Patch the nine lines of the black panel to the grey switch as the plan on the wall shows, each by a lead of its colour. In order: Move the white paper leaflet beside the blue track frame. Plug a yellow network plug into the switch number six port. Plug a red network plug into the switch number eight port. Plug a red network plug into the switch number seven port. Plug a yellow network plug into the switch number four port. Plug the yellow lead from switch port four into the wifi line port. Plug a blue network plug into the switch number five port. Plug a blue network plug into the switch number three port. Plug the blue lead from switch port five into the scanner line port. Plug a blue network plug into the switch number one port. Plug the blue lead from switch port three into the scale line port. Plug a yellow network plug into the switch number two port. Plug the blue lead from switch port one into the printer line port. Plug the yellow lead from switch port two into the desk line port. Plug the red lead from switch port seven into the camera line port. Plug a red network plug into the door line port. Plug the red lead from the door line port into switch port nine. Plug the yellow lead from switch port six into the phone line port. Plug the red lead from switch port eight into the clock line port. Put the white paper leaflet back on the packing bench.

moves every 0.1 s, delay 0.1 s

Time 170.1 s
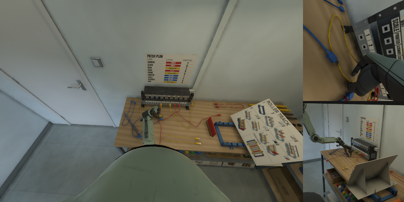C551 R515732391553585501497501600011t520535648i521577650m508553590r487548579e495662276 E502551

R505500499
R505500498500501500500
R504500499
hold
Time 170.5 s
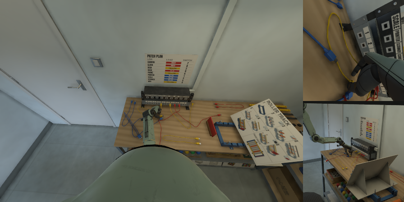C551 R517732391553585499500501600011t520535648i521577650m508553590r487548579e496662277 E502551

hold
Rt499499500i499502500
Rt500498500i499503500m499500500
Ri499503500
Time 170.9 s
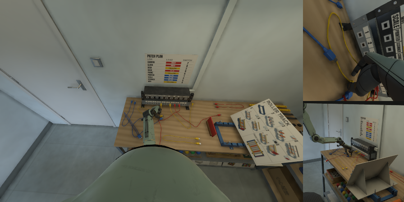C551 R517732391553585499500501600012t520534648i520578650m508553590r487548579e496662277 E502551

R503500499500499500500t500499500i499503500
R508500498500497500500
R510500498500496500500
R510500498
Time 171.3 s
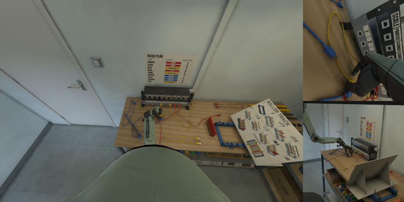C551 R520732390553585501497501600015t520533648i520580650m507553590r487548579e496662276 E502551

R507500499m501500500
R503500500
hold
Ri499500500
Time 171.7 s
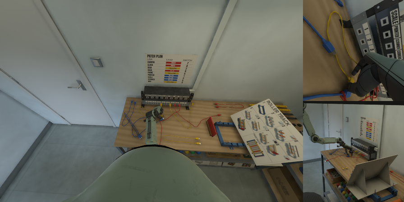C551 R522732390553585502496501600015t520533648i520581650m508553590r487548579e497663275 E502551

Ri500499500
hold
R502501499500499500500
R504502498500498500500t500499500m499500500
R504502498t500503500i500496500
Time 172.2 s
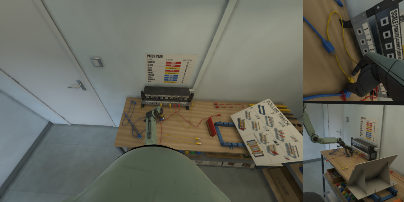C551 R522732390553585502495501600015t520533648i520580650m508553590r487548579e497663275 E502551

Rt500504500i501495500
Ri501495500
Rt500503500i501494500
Rt500503501i501494500
